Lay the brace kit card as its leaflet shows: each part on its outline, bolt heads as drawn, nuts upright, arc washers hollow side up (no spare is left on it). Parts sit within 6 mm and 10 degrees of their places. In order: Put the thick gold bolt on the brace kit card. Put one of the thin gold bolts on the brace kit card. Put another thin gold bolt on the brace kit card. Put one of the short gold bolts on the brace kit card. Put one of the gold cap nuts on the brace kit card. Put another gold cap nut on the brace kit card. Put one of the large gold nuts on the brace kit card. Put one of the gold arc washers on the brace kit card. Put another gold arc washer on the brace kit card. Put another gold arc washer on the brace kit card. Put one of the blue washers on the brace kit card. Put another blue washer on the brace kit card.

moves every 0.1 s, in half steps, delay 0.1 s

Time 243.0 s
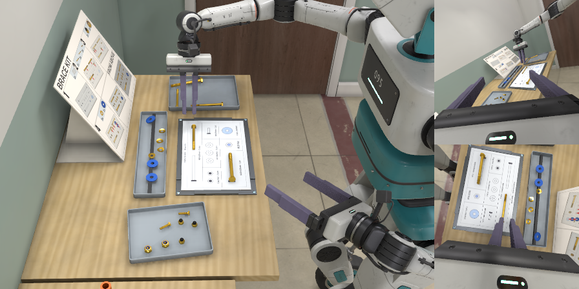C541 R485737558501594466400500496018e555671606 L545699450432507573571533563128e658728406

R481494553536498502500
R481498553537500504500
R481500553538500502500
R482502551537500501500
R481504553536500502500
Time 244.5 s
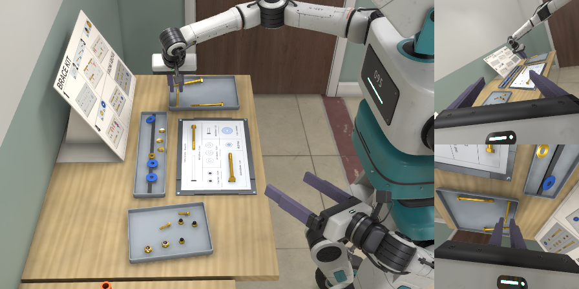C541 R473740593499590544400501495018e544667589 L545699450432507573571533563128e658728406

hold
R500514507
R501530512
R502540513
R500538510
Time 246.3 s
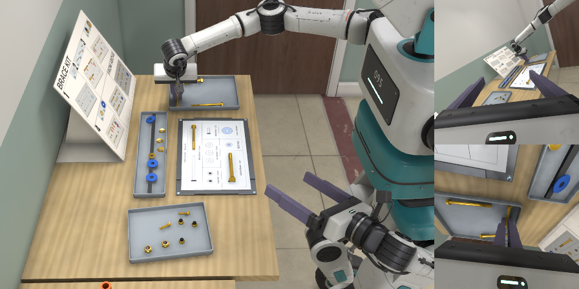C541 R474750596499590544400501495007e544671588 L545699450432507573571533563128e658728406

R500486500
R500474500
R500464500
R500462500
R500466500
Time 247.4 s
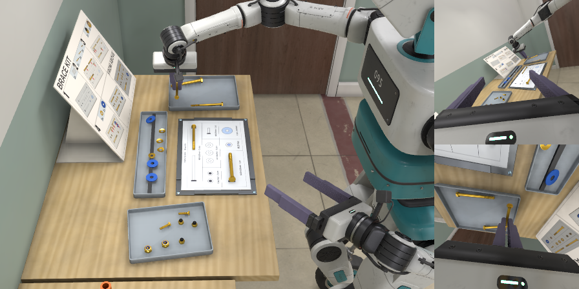C541 R474740596499590544400501495007e545667590 L545699450432507573571533563128e658728406

R505496479
R509494460
R512494438e490488482
R517492423
R520490410
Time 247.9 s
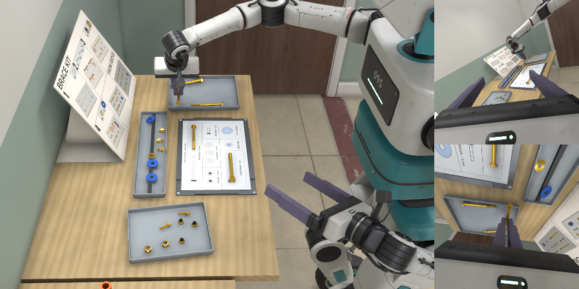C541 R476739585498590544400500495007e544665588 L545700450432507573571533563128e658728405

R523492403
R522494402
R522494402
R520496400
R522498402
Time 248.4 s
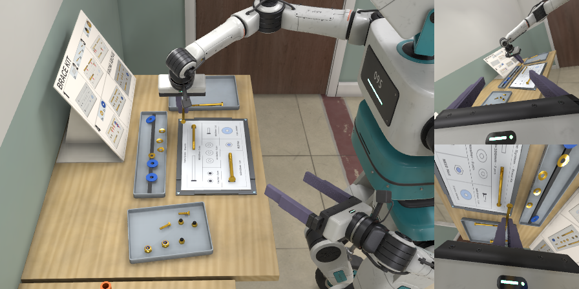C541 R481737558498590544400501495007e540664578 L545699450432507573571533563128e658728405

R522500402
R522504402
R522506402
R522510402
R520518403498502501500
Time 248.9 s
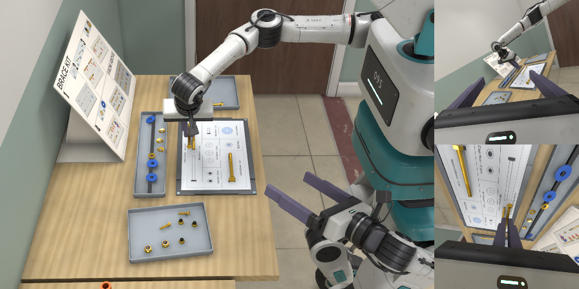C541 R487737531499590544400501495007e537666560 L545699450432507573571533563128e658728405

R518528417
R514540439
R508542465
R504538485
R499526496
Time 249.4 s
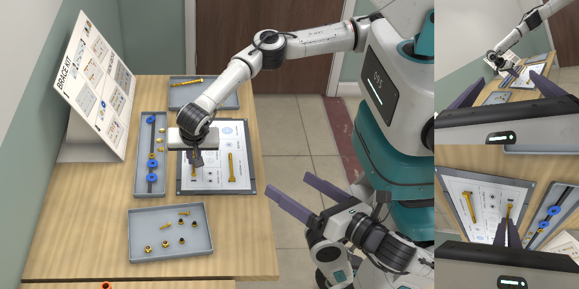C541 R491747514499590544400501496007e538671542 L545700450432507573571533563128e658728405

R499516498
R500506500
hold
hold
hold
R500502500500500500529
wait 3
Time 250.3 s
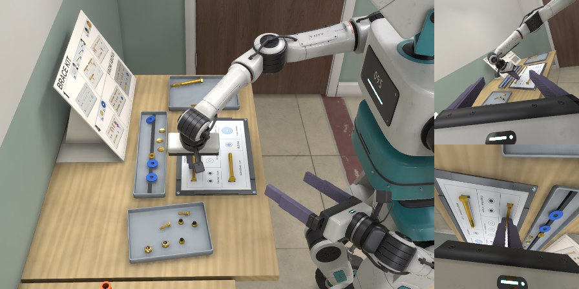C541 R491749514498590544400500496007e539673541 L545699450432507573571533563128e658728405

hold
hold
hold
hold
R499490498
R500476493
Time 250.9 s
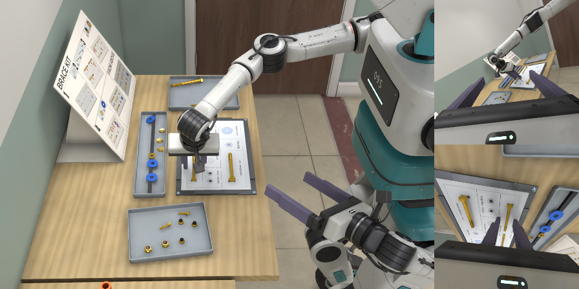C541 R491750514498590544400500496036e539673541 L545699450432507573571533563128e658728405

R500460483494500499500
R499450471484500499500
R496454463477500499500
R496466456469500497500
R495478455464502498500
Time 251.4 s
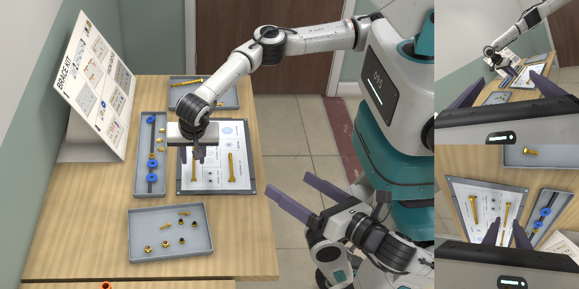C541 R490739508499594535400500496036e538668543 L545699450432507573571533563128e658728405

R495484455464502498500
R497490453462500498500
R497494453462500498500
R495496455464502498500
R494498453464502498500
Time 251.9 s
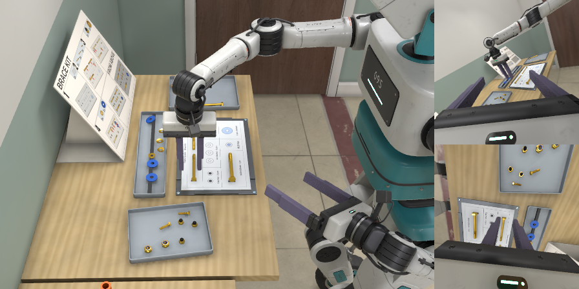C541 R489735496501600501400501496036e537668553 L545699450432507573571533563128e658728405

R495500455463500499500
R495502455463500499500
R495504455463502499500
R496506452462502498500
R493506456464500498500
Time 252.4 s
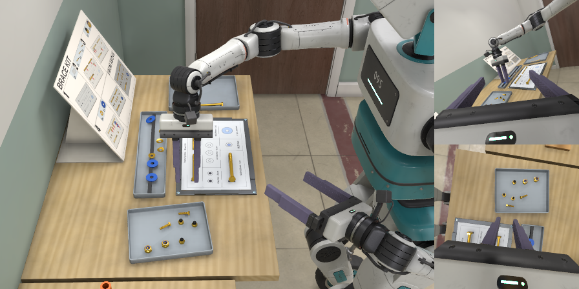C541 R488735483501594467400500497036e537675560 L545699450432507573571533563128e658728405

R494508460468500500500
R497512468476502500500
R499514474483502500500
R497512482488500501500
R500508490
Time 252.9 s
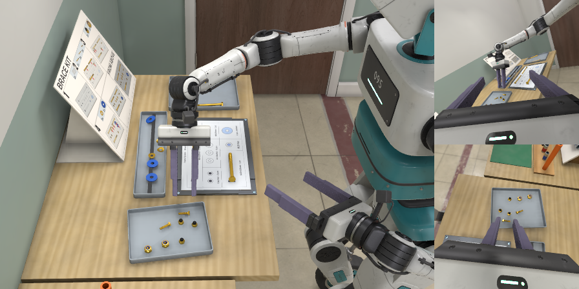C541 R486738473501583444400500498036e539683563 L545699450432507573571533563128e658728405

R501506494497500500500
hold
hold
hold
R501518494500500500503
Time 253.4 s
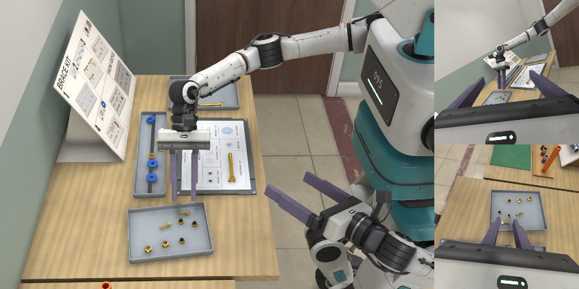C541 R486739471502581441400500498036e540685562 L545699450432507573571533563128e658728405

R501536487
R500544486
R500538486
R500526490
R501516494
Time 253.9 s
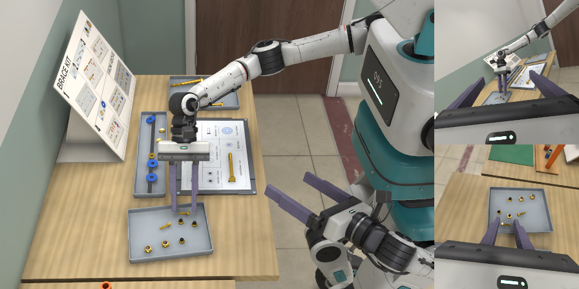C541 R486747468502581441400501498039e541688558 L545699450432507573571533563128e658728405

hold
hold
hold
R498500501500500500461
hold
hold
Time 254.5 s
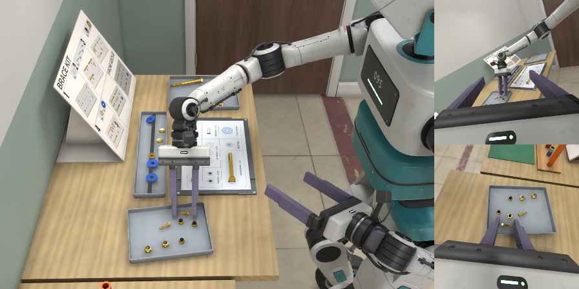C541 R486750468502581441400500498039e541689557 L545699450432507573571533563128e658728405

hold
hold
hold
R500496500
R500488500
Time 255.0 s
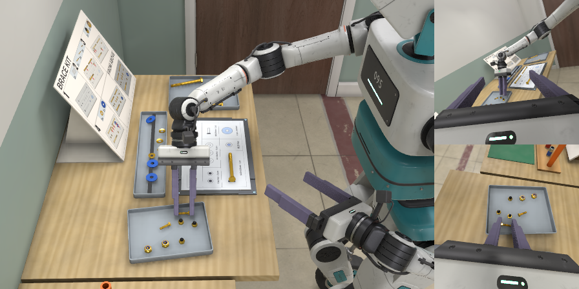C541 R486750468502581441400501498028e541689557 L545699450432507573571533563128e658728405

R500474500
R502462499
R502460499
R500468500
R500480500
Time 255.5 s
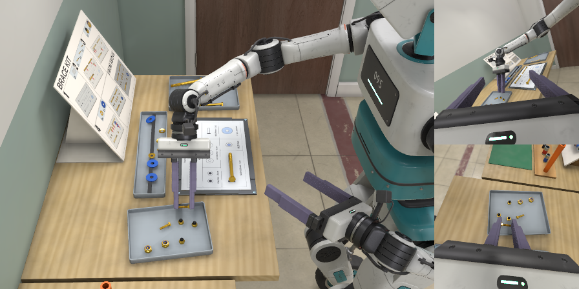C541 R486742468501581441400500498028e540686559 L545699450432507573571533563128e658728405

R500490500
hold
hold
hold
R501500512500504500500
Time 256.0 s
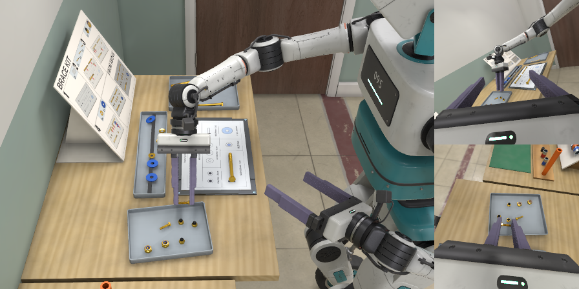C541 R486739468502581441400501498028e540685559 L545699450432507573571533563128e658728405

R502498523500510500500
R504496537500518500500
R505494545500524500500
R507494556499528498500
R510494564499532498500
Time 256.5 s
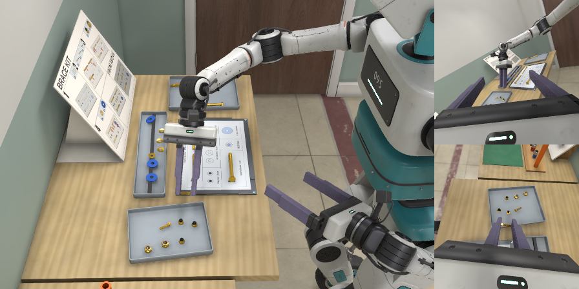C541 R487738476492581442401500514028e541685571 L545699450432507573571533563128e658728405

R510494566500534500500
R510494566502534499500
R510496566500534497500
R508496568499534498500
R508496568500534500500
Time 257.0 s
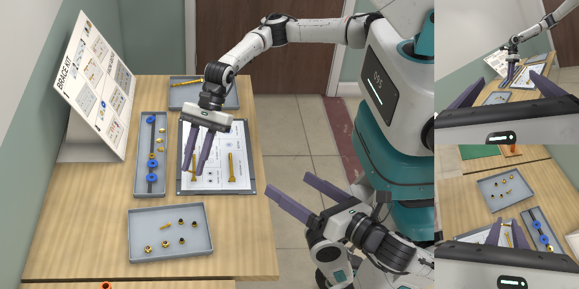C541 R490737495474581447411501545028e548684591 L545699450432507573571533563128e658728405

R507496566500534500500
R507498566502534499500
R508498568502534499500
R508500568500534500500
R508500568500534500500
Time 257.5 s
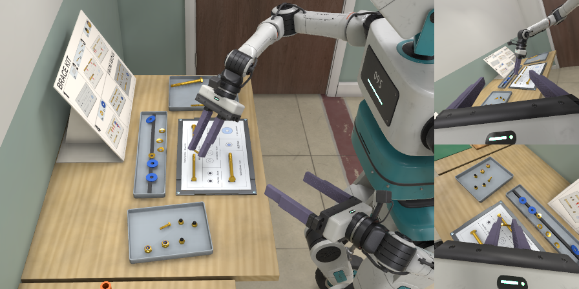C541 R492736513458581459430500571028e557683605 L545699450432507573571533563128e658728405

R509502565502534499500
R509502565502536499500
R508504568500536500500
R507504569500534500500
R508506568500534500500
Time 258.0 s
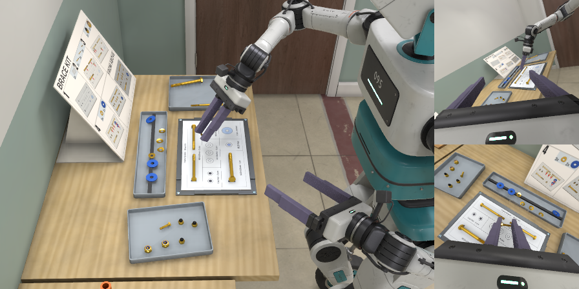C541 R495736532447581475457500590028e566682614 L545699450432507573571533563128e658728405

R508510568502534499500
R507514566502534499500
R508520563500534500500
R507532556500530500500
R505540543500522500500
